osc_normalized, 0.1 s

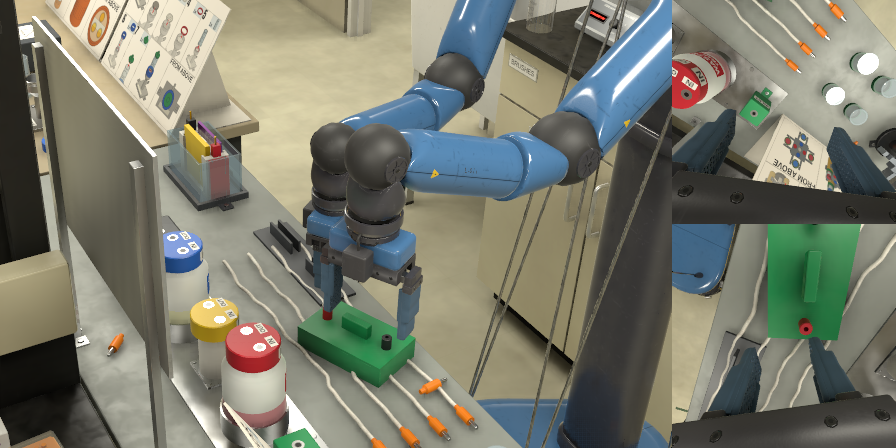R 554 -37 108, 0 -1 -100, 83 56 -1, 50. L 678 252 270, 0 0 -100, -47 88 0, 94. Base. Camera 1275 1120 1085, -45 -71 -55, -86 52 3

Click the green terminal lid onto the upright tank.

[0.001, 0.124, -0.021, 0.005, 0.001, -0.096, -0.07, 0.000, 0.000, 0.000, 0.000, 0.000, 0.000, -1.00, 0.000, 0.000, 0.000]
